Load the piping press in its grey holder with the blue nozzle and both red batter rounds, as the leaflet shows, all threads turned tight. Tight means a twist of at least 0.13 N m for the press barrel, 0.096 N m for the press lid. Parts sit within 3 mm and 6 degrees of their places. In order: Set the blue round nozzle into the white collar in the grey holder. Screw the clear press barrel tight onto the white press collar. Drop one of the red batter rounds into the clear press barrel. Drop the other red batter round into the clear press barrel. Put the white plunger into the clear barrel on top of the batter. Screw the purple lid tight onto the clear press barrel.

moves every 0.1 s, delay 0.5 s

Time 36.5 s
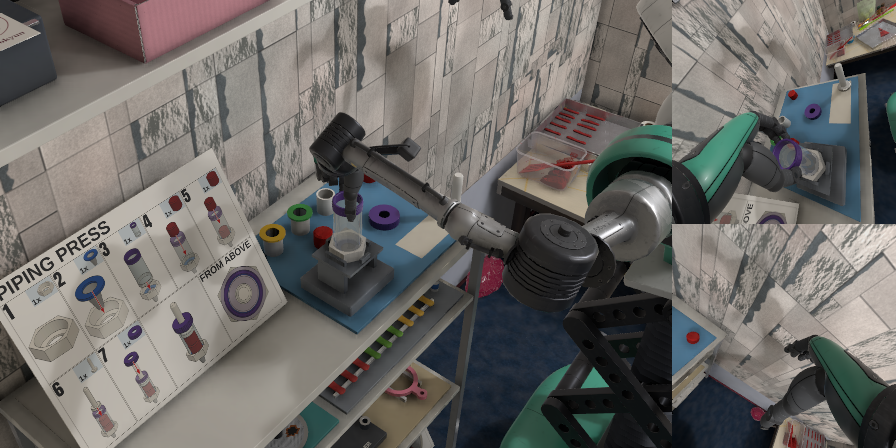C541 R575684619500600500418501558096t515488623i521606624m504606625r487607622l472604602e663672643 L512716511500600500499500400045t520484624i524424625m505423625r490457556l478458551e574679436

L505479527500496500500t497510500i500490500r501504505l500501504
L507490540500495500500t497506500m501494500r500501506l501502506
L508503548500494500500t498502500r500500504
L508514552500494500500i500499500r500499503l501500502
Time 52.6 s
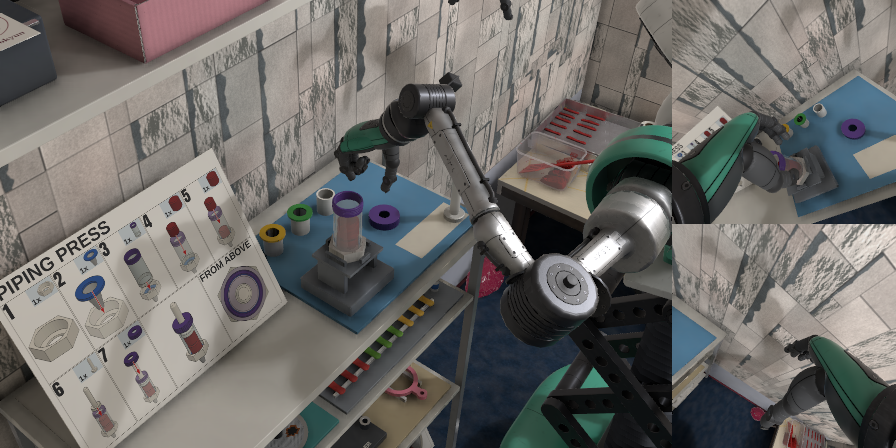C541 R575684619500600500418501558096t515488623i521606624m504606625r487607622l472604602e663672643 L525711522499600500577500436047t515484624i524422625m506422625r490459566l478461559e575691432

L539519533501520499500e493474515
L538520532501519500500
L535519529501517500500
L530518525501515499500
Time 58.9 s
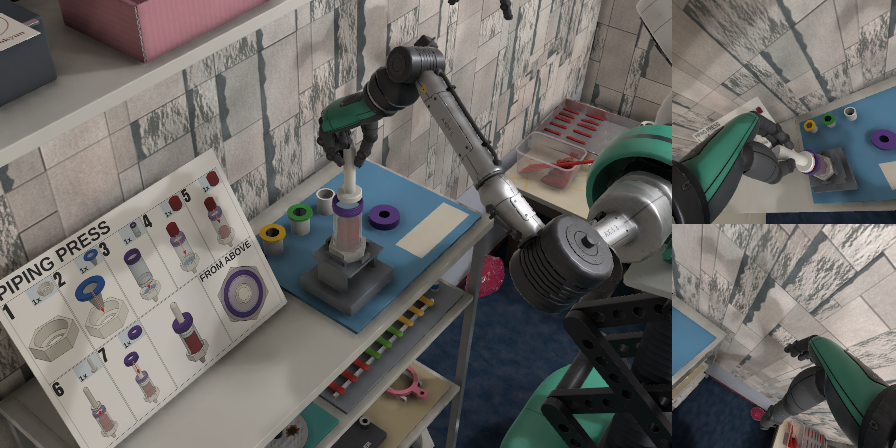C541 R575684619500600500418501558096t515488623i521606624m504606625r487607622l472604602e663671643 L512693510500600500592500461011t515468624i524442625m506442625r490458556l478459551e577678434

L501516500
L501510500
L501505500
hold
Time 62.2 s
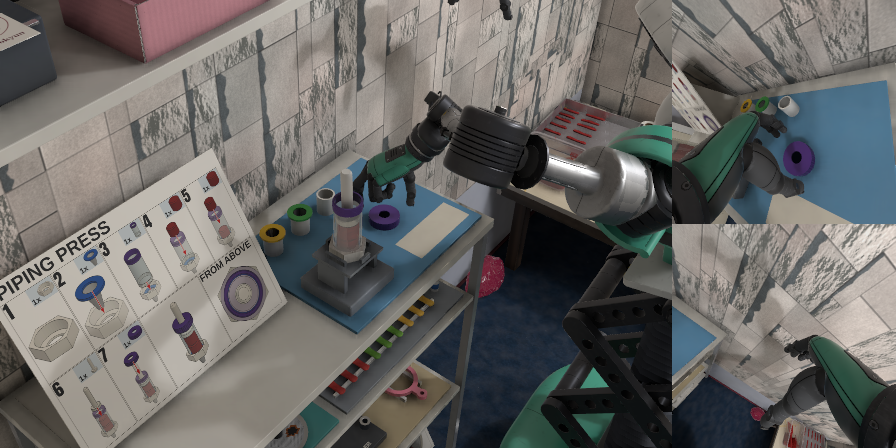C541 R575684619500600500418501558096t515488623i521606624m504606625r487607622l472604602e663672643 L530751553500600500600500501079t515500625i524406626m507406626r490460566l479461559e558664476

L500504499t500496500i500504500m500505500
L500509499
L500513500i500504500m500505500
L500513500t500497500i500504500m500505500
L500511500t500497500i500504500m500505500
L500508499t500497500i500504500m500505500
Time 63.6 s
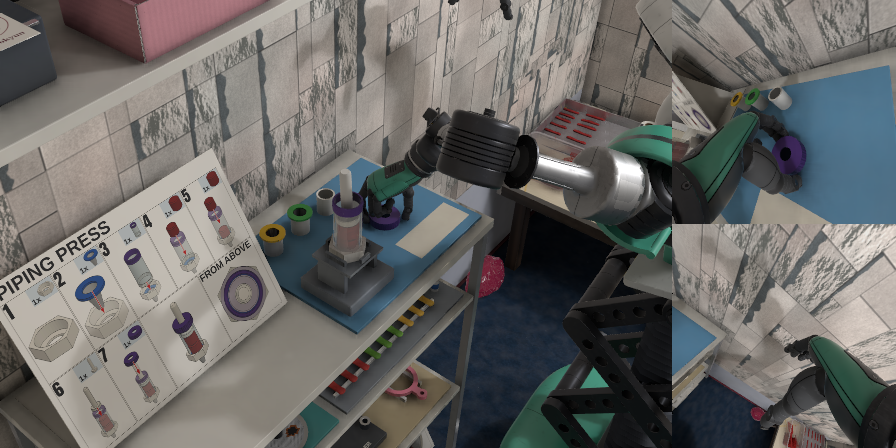C541 R575684619500600500418501558096t515488623i521606624m504606625r487607622l472604602e663672643 L530759553500600500600500501059t515492625i524417626m506419626r490460566l479461559e556667479

Lt500491499i500502499m500506499r500500499l500500499
L500498500t501485499i500504499m500508499r500500497l500500497
L500489500500497500500t501485499i499505499
L500478499500494500500t501485499i499507499m500509498r500500497l501500497
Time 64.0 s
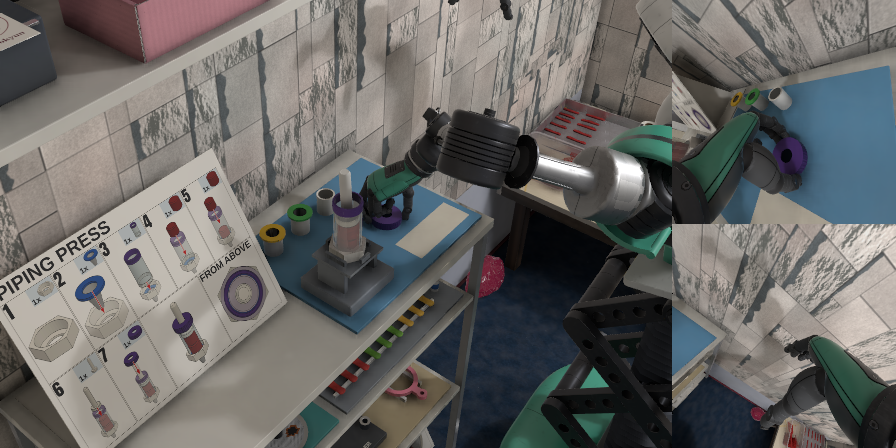C541 R575684619500600500418501558096t515488623i521606624m504606625r487607622l472604602e663672643 L530759553500600500600500501056t515493625i524422626m506422625r490460566l479461559e556667479

L500464498500490500500r500500497l501499498e503496490
L499453495500486500500t500486499l501499498e504495488
L497448490500484500500r500500497l500500498e507490490
L496446488500483500500
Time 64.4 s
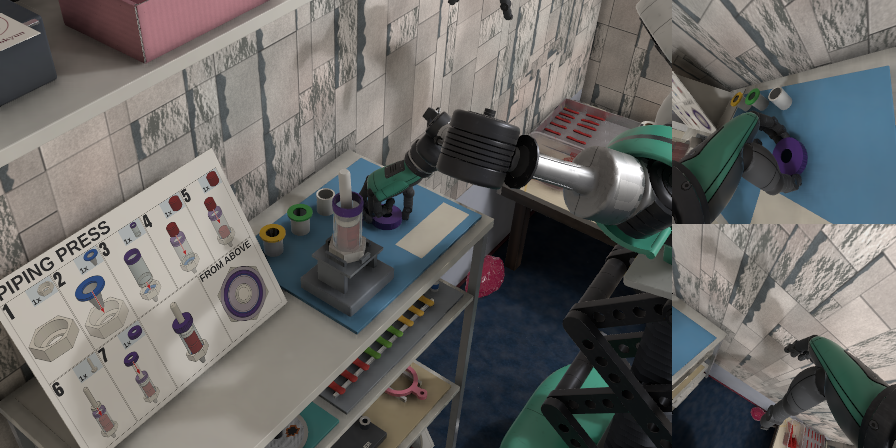C541 R575684619500600500418501558096t515488623i521606624m504606625r487607622l472604602e663672643 L530758553500600500600500502053t515491624i524423625m506423625r490460564l479461558e556666479

L496447484500483499500r500499497l500500498
L494447481499483499500
L493449477499483499500
L492451474499483500500r500499498l500499499
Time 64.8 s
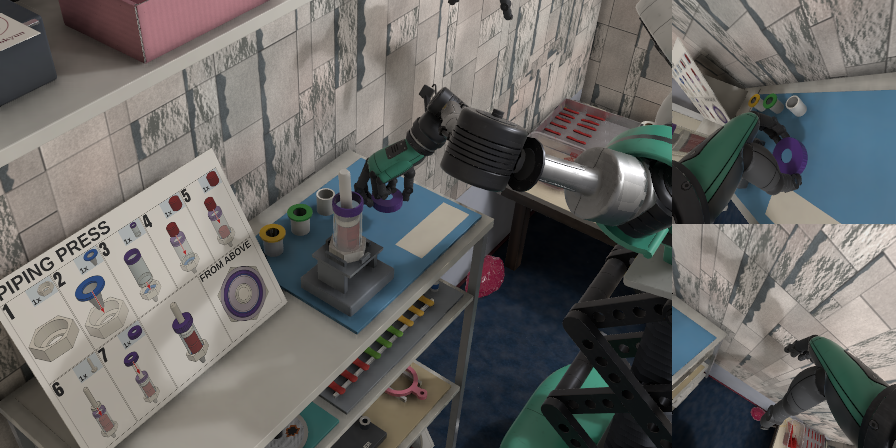C541 R575684619500600499418501558096t515488623i521606624m504606625r487607622l472604602e663672643 L530742552500600500598500518053t515491624i524423625m506424625r490460561l479460555e559663475

L490454470500483500500
L489456467500482500500
L488460463499482499500r499499499l500499499
L487464460499483499500e516486488
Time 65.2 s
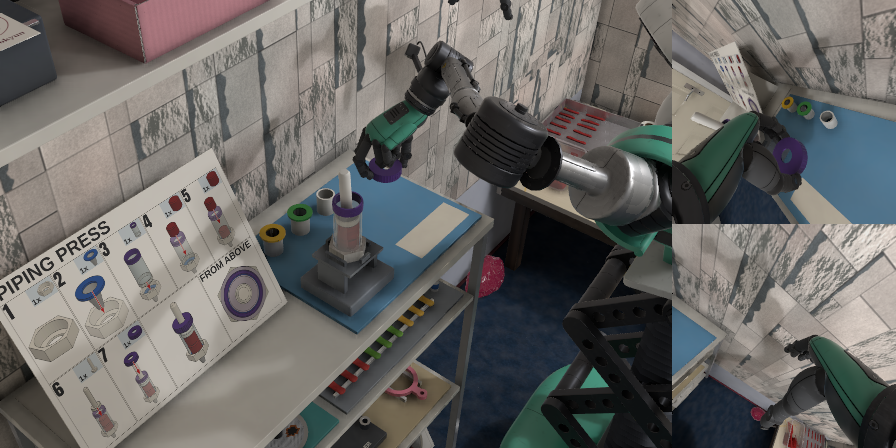C541 R575684619500600499418501558096t515488623i521606624m504606625r487607622l472604602e663672643 L527720545500600500591500542053t515491624i524423625m506424625r490459558l479460553e563657470

L486470456499483500500e521481488
L485476454499483500500e520485487
L485489456499485500500e515491488
L486500460499487500500e510497488
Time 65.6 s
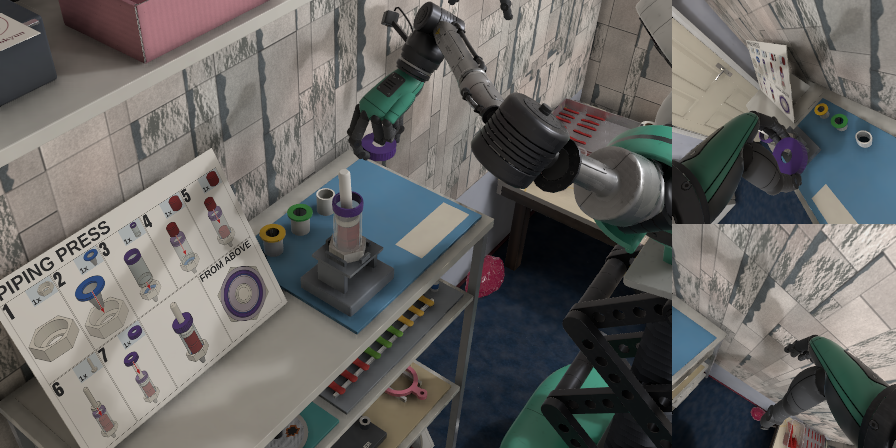C541 R575684619500600499418501558096t515488623i521606624m504606625r487607622l472604602e663672643 L523701532500600501578500563053t515491624i524423625m506424625r490458556l478459552e568654464

L490506471499490500500e505501491
L494507482499493500500e503501495
L497505492e502499499
hold
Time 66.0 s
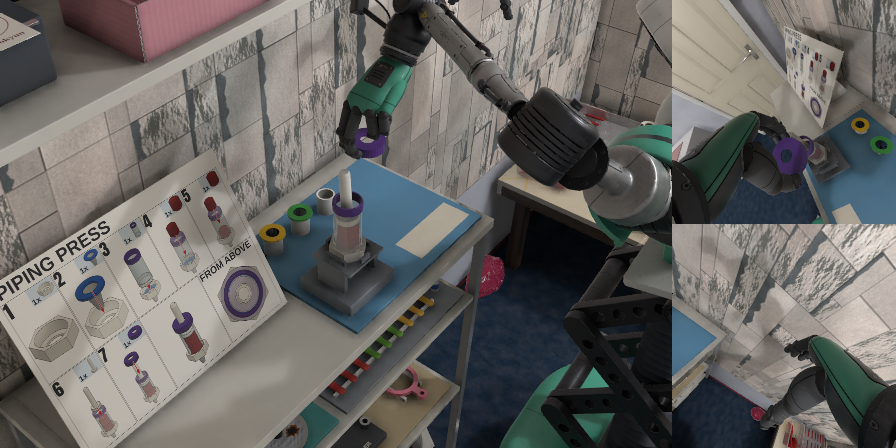C541 R575684619500600499418501558096t515488623i521606624m504606625r487607622l472604602e663672643 L517689513500600501560499580053t515491624i524423625m506424625r490458556l478458551e576648459

hold
hold
hold
L497503506
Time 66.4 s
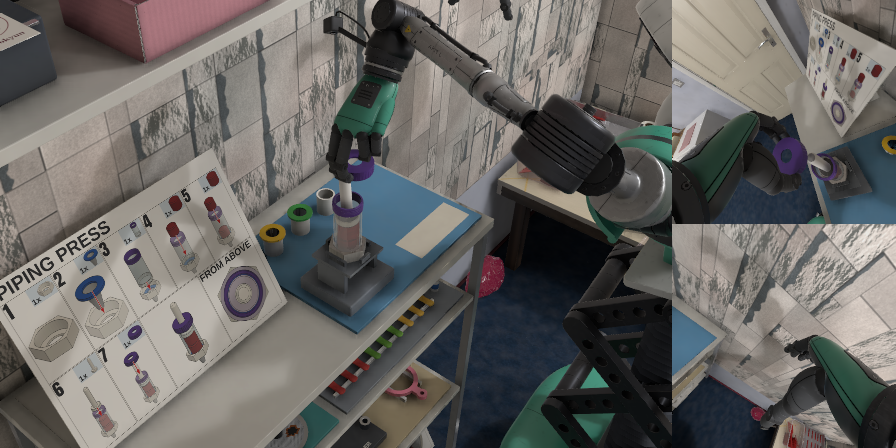C541 R575684619500600500418501558096t515488623i521606624m504606625r487607622l472604602e663672643 L514691502500600500549500587053t515491624i524423625m506424625r490458556l478458551e577648456

L494506513
L492509516
L492512516
L495513510
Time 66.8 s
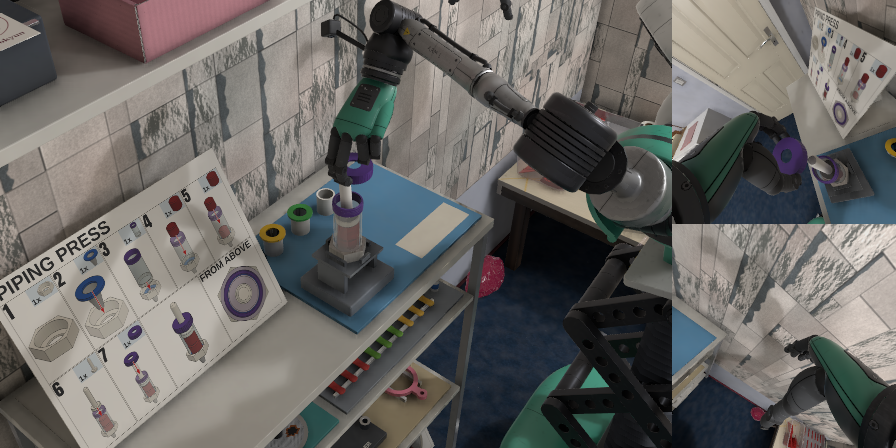C541 R575684619500600500418501558096t515488623i521606624m504606625r487607622l472604602e663672643 L514691502500600500549500587053t515491624i524423625m506424625r490458556l478458551e577648456

L499513503
L501515500
L502518500
L503521501
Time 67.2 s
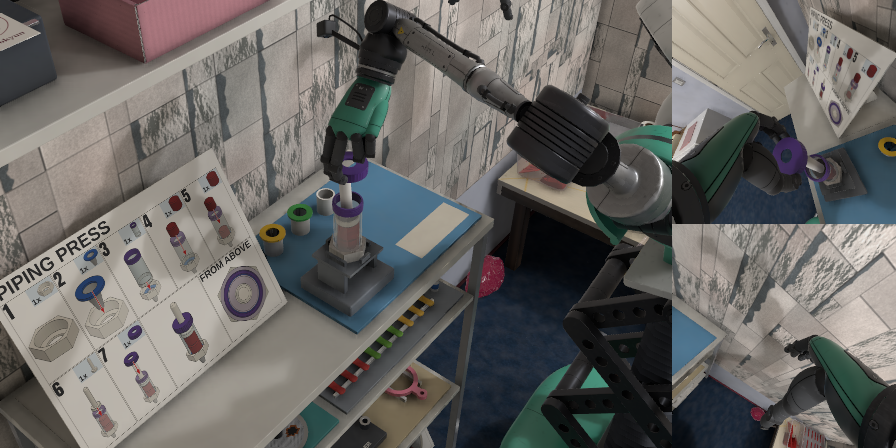C541 R575684619500600500418501558096t515488623i521606624m504606625r487607622l472604602e663672643 L511695507500600499549500587053t515491624i524423625m506424625r490458556l478458551e574647462

L504522502
L503520502
L502515501
L501511500
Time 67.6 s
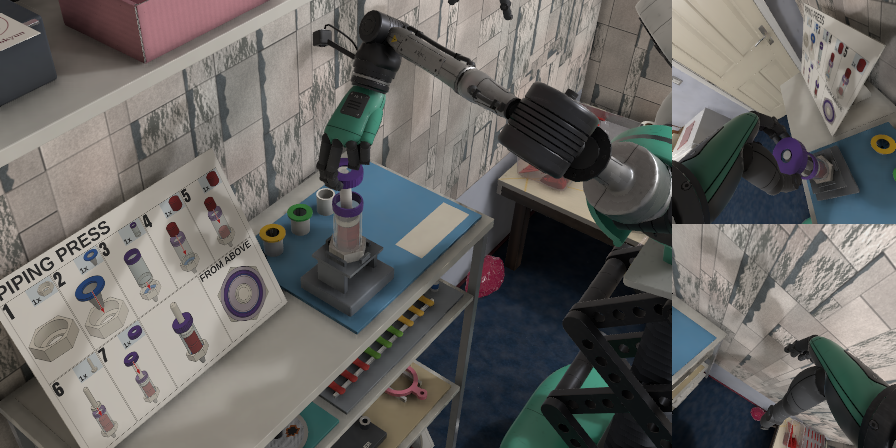C541 R575684619500600500418501558096t515488623i521606624m504606625r487607622l472604602e663672643 L510701509500600500549500587053t515491624i524423625m506424625r490458556l478458551e573649462

L501509500501503500500
L500505500501521500500
L500502501500541501500
L501501501500551501500
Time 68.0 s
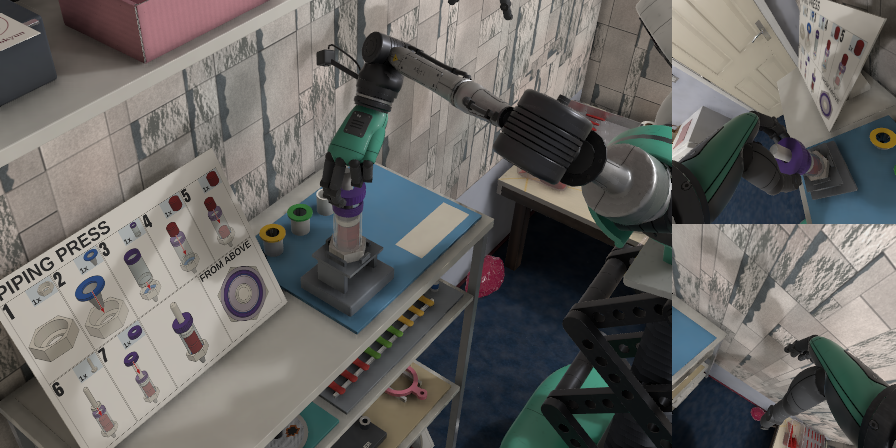C541 R575684619500600500418501558096t515488623i521606624m504606625r487607622l472604602e663672643 L511710510500600500549500587053t515491624i524423625m506424625r490458556l478458551e571651462

L502501501501553500500
L502502502501554500500
L501502502500554500500
L501502502500553500500
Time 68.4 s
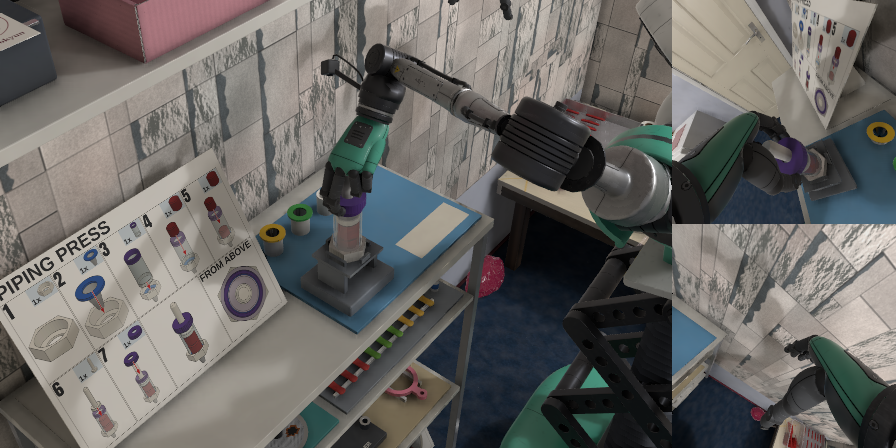C541 R575684619500600499418501558096t515488623i521606624m504606625r487607622l472604602e663672643 L511713510500600500565500576053t515491624i524423625m506424625r490458556l478458551e573654454

L502502503500552500500e491593493
L502502504500553500500
L501503502500553500500
L501502502501547500500
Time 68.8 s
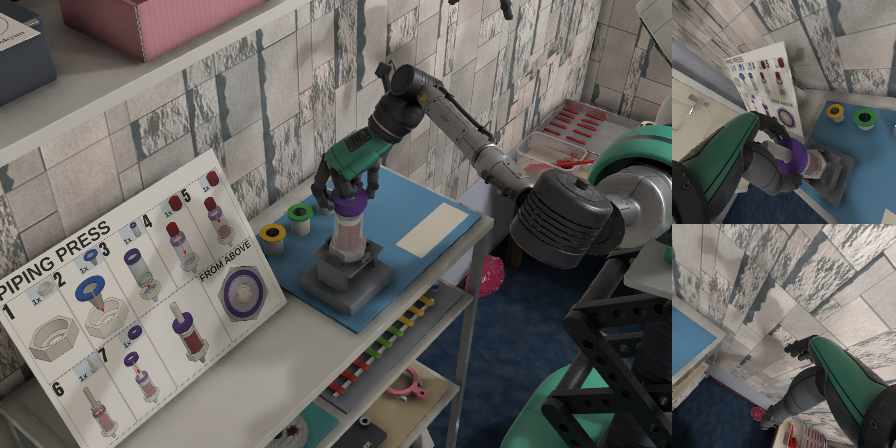C541 R575684619500600499418501558096t515488623i521606624m504606625r487607622l472604602e663672643 L512713510500600500600500509053t515491624i524423625m506424625r490458556l478458551e577676435

L501501501501539500500e496496504
L501501501500535500500e491499509
L500502501500539500500
L500502503500546500500
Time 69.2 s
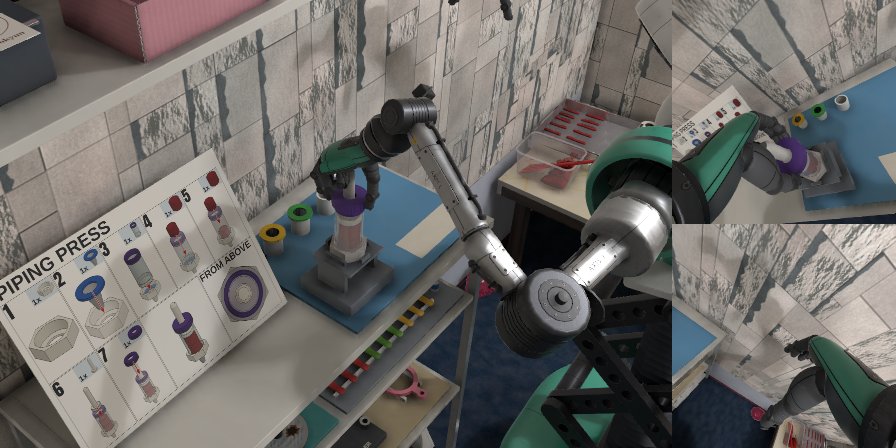C541 R575684619500600500418501558096t515488623i521606624m504606625r487607622l472604602e663672643 L512713511500600500578500438053t515491624i524423625m506424625r490458556l478458551e574704434

L500501504500537500500
L501501503500518500500i500504500r500499500
hold
L501501500
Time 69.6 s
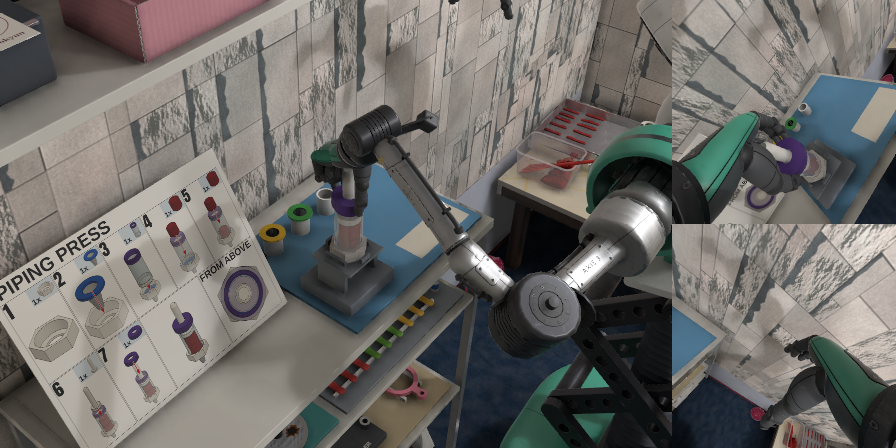C541 R575684619500600500418500558096t515488623i521606624m504606625r487607622l472604602e663672643 L512713511500600500532500405053t515491624i524424625m506424625r490458556l478458551e569705439

L500501500501500499500
hold
hold
hold
